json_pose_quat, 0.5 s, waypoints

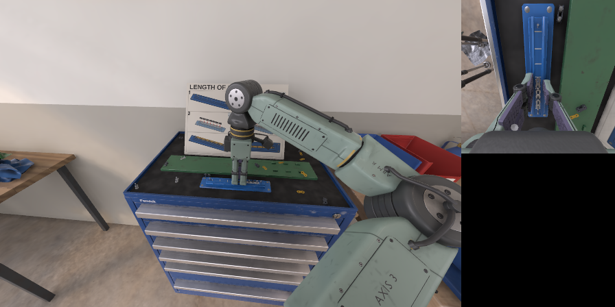R 621 -19 36, -1 2 -100, 100 -7 -1, 18. Base. Head 1 32. Camera 246 2 362, 84 2 -54, 2 -100 0
{"arm": {"position": [0.621, -0.019, 0.036], "rotation": [0.009, -0.733, -0.680, -0.002], "gripper": 0.018}, "base": [0.000, 0.000, 0.000], "head": [0.019, 0.565]}

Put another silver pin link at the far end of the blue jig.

{"arm": {"position": [0.612, 0.125, 0.061], "rotation": [0.006, -0.744, -0.668, 0.000]}}
